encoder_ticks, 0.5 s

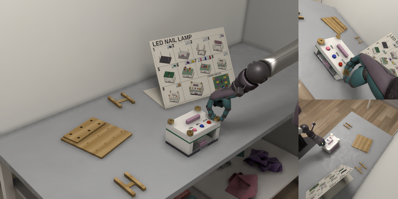R joints 56 94 64 126 34 -55 -107, 453 79 107, 0 0 -100, 95 31 0, 17, tips 15 31 124, 24 64 126, 6 63 125, -10 40 65, -22 39 58. Torso joints 814. Base. Camera -275 1162 891, 62 -61 -49, -69 -73 3
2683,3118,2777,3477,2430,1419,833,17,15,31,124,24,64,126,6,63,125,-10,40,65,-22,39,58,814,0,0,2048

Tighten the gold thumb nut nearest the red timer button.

2582,3238,2839,3466,2385,1058,1127,0,20,57,114,22,52,122,5,51,121,-10,40,59,-21,39,54,815,0,0,2048
